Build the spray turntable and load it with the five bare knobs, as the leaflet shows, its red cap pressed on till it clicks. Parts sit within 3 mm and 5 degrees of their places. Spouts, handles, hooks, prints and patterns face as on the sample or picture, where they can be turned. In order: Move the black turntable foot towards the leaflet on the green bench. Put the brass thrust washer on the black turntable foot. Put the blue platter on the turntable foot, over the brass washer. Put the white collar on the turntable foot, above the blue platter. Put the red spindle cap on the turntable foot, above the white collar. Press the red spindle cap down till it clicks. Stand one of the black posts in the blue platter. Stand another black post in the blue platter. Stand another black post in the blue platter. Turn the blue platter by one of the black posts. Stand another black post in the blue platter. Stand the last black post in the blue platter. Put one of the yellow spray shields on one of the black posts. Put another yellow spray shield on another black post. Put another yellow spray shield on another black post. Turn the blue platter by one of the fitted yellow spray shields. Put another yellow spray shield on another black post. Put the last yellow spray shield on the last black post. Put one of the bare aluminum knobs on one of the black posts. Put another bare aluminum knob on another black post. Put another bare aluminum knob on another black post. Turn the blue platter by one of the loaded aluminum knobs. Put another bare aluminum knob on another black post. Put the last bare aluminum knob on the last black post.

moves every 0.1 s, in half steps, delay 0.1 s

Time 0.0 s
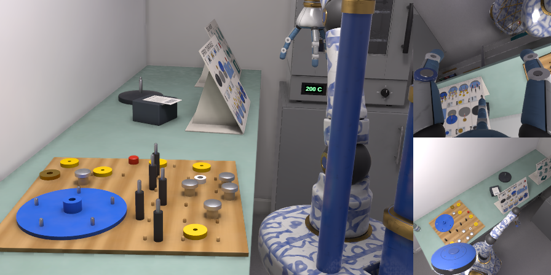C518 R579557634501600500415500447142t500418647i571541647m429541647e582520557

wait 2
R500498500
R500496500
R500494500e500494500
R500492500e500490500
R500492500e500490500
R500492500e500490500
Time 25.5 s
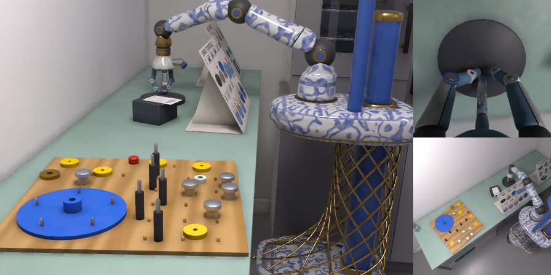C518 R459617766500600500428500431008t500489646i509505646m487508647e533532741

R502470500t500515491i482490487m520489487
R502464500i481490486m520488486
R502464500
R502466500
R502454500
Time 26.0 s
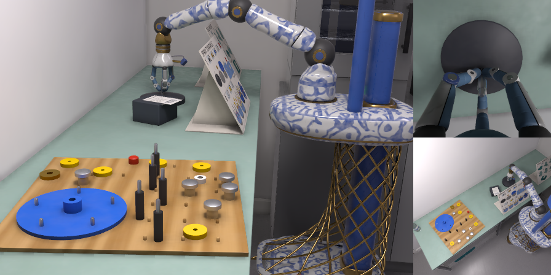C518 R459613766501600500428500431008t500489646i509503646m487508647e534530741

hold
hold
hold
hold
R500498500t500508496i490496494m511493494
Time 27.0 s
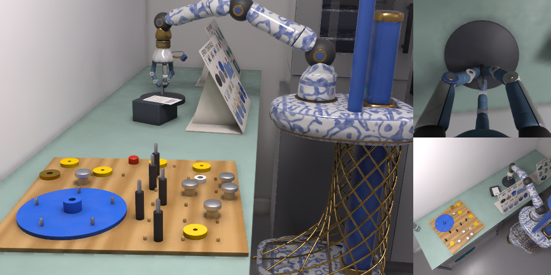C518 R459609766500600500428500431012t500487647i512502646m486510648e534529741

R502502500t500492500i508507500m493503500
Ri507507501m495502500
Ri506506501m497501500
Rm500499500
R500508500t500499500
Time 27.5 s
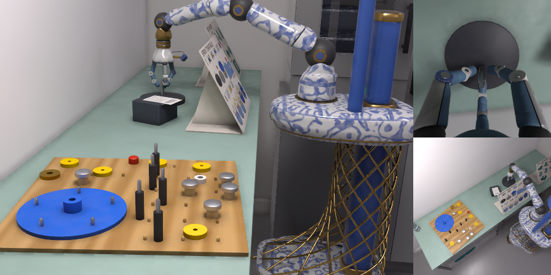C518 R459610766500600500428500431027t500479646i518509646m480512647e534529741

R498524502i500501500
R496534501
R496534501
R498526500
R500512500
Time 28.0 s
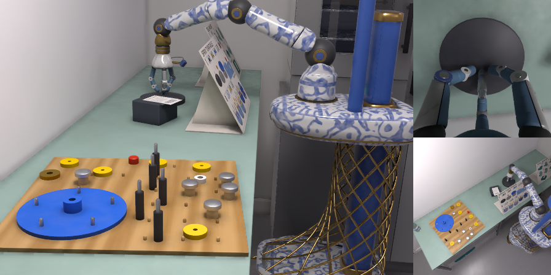C518 R458616766500600500428500431027t500478646i519511646m481511647e533533741

hold
hold
R500504500
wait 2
Rt500504500i496498500m504497500
hold
Rt500505500m505497500
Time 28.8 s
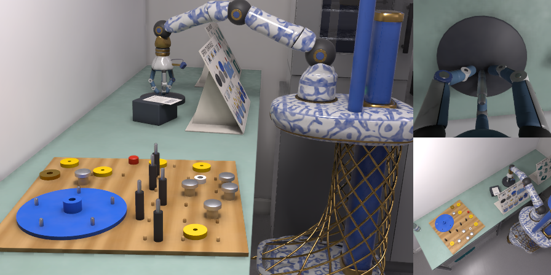C518 R458617766500600500428500431027t500478647i518511646m481511647e533533741

Rt500505500i496498500m505497500
Rt500505500i496498500m505497499
Rt500505500i496498500m506497499
Rt500499500i496497500m507496499
Rt500499500i500499500
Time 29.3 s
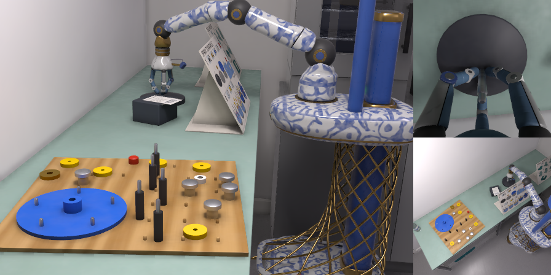C518 R458617766499600501428500431016t500485647i513508647m484510648e533533741

hold
Ri500500499m508495498
Rm508495498
Rm509495498
hold
Rm510495498
Rm510494497
Rm510494497
Rt500502499i498499499m508495496
Rt500512494i485492491m521488487
Rt500522487i473485481m533481475
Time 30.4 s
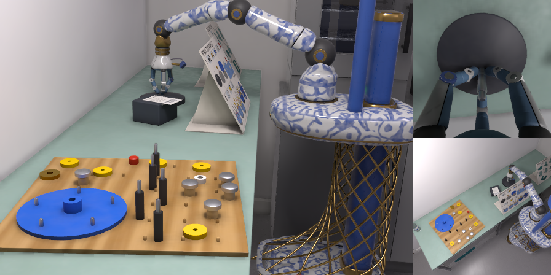C518 R457617766499600501428500431014t500484647i513508647m488507649e533533741

Rt500527482i468481472m533481471
Rt500526483i469481473m532482472
Ri470480474m531482473
hold
Ri471479474
hold
R504500499
R504494499
R504486499i471478473m530482474
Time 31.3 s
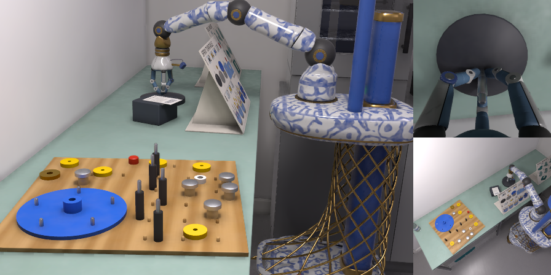C518 R458617766499600501428500431007t500487645i510507645m492505646e533533741

R504480499
R504474499
R504466499i470481474m533481470
R504464499
R504464499
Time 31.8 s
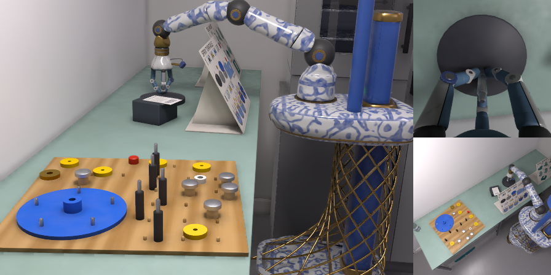C518 R458617766501600500428501431007t500487645i510507646m492505647e533533741

R504464499
hold
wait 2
R505466489
R507468477
R507470469
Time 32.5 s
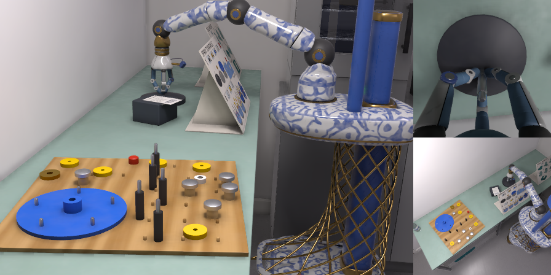C518 R458617766501600500428501431007t500487646i510507646m492504647e533532741

R508472465
R507474461
R507478459
R506480456
R506484456
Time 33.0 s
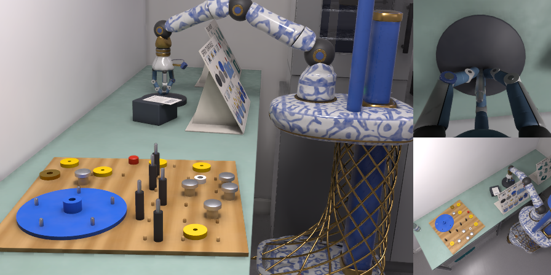C518 R459617761500600501428501431007t500485646i508505645m491503647e534529738

R505494460
R504502464
R503502468
R503502470
hold
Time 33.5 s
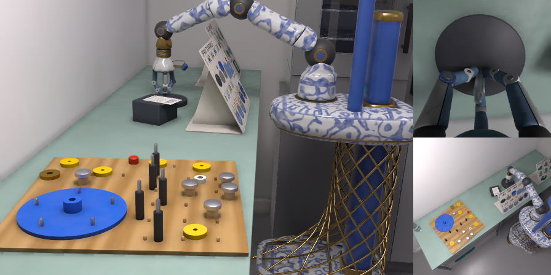C518 R460617758500600502428501431007t500484647i507504644m490501647e534527736

R502502474
hold
hold
hold
hold
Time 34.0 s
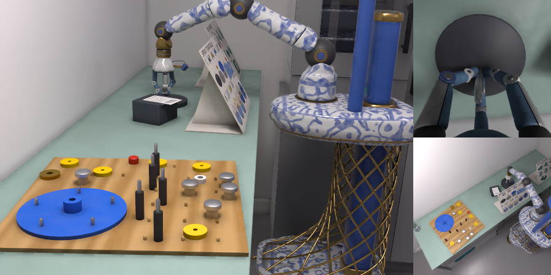C518 R460617757500600502428501431007t500484646i507505644m490501647e534527735

Rt500523488i479487483m528487479
Rt500508496i492495495m510495494
Rt500499500i501500500m499500500
Rt500499500m499501500
Rt500499500i501501500m499502500
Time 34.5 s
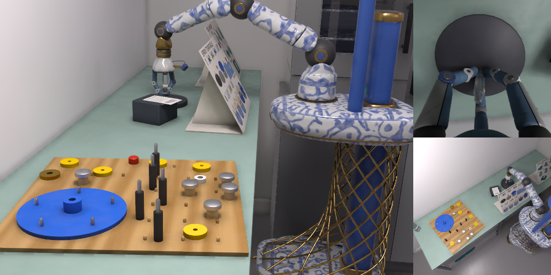C518 R460617756500600501428501431010t500481647i508505645m488501647e534527735

Rt500500499i502502500m499503500
Rt500496499i506504500m496506499
Rt500489499i512507501m487513499
Rt500482499i517509502m480517499
Rt500476499i519511502m481514500
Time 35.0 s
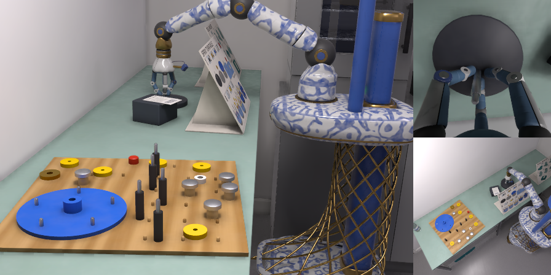C518 R460617755500600501428500431021t500477646i513508645m484506646e534527735

Rt500472498i519511501m484511500
Rt500485500i518510501m490506501
Rt500499501i516509500
Rt500508502i508504500
R500500500i501500500
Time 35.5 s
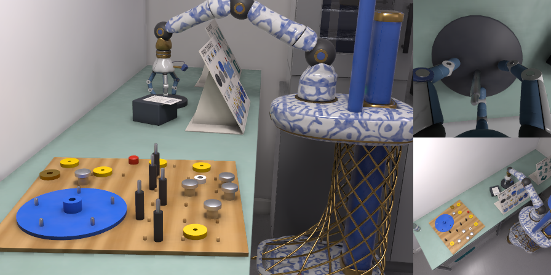C518 R460617755500600500428500431076t500450646i540523647m463521646e534527735

Ri497499500m499501500
Ri497498500m503499500
Rt500511498i488493498m513493497
R500498500t500518496i480488495m521488494
R500488500m517490495
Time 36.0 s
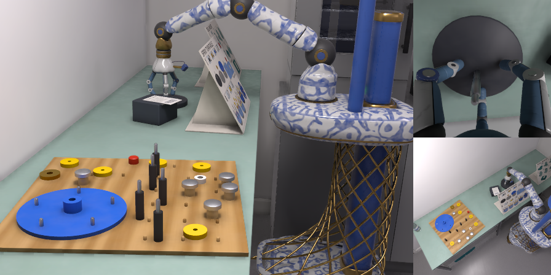C518 R460617755500600501428500431069t500455647i537521646m465520646e534527735

R500472500t500495502i506504502m492505502
R500452500t500487503i515509504m483510504
R500436500
R500432500498504500500
R499438496498512500500
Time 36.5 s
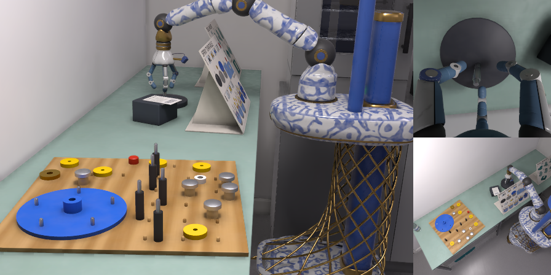C518 R460606755500600500428500431069t500457647i537521647m463521646e537523735

R499450487500522500500
R497462477500530498500e501494478
R495474468500532498500e496500474
R492482463498534500500e497500477
R494486462498534500500
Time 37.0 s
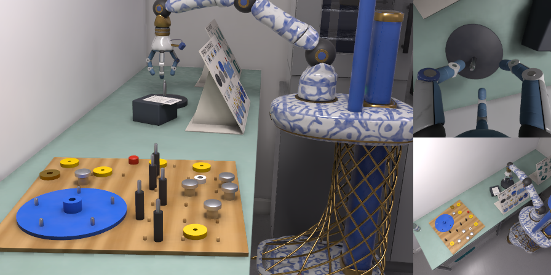C518 R459595750500600500415500448072t500456647i538522647m462522646e538521731

R495486460500534500500
R493488459500534500500
R493488459498534500500
R493488459498534498500
R495488460500534498500
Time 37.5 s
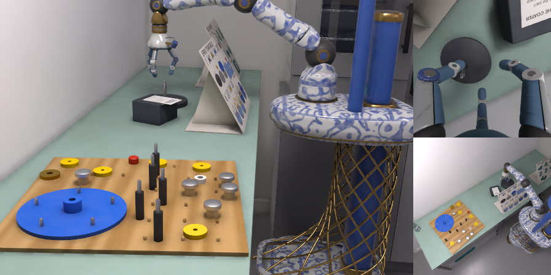C518 R457591739500600499402500479072t500456647i538522647m462522646e537521725

R495490460500534500500
R495488460498532500500
R492488461498532500500
R493490459500534500500
R493488459500534500500
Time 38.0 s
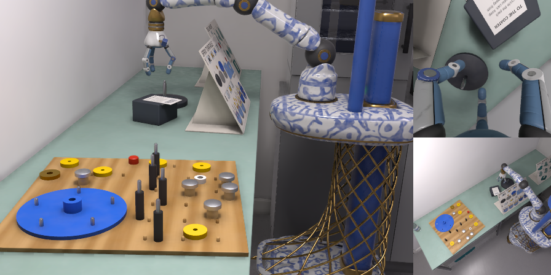C518 R456588728501600499401501511072t500456647i538522647m462522646e536522719

R495486460498534500500
R494488462498534500500
R495490460500534498500
R493488459500534500500
R493488459498532500500
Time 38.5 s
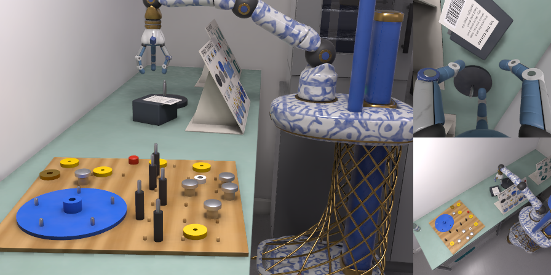C518 R454585715501600499411501546072t500456647i538522647m462522646e535526713

R494488462498532500500
R493490466500530500500
R497494479500518500500
R499498494
hold
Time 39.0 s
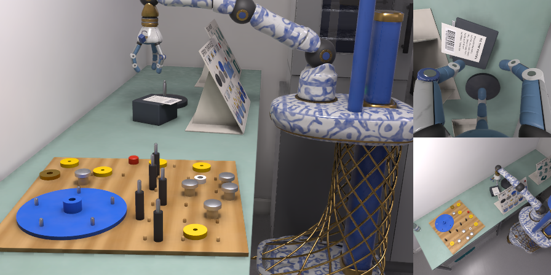C518 R453582707500600498425501566072t500456647i538522647m462522646e533529711

hold
hold
B500502500
B500506500
B500510500
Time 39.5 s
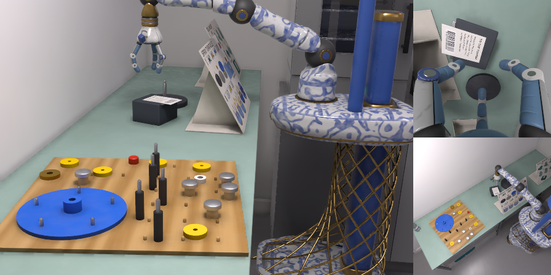C518 R452582707500600498425501566072t500456647i538522647m462522646e533529711

B500515500
B500519500
B500522500
B500526500
B499530499
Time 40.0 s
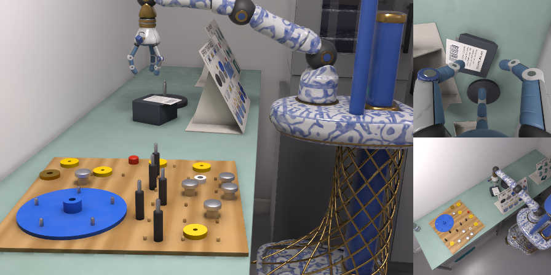C518 R451582697500600498425501566072t500456647i538522647m462522646e532529702

B499533499
B500536500
B500540500
B500543500
B499545499
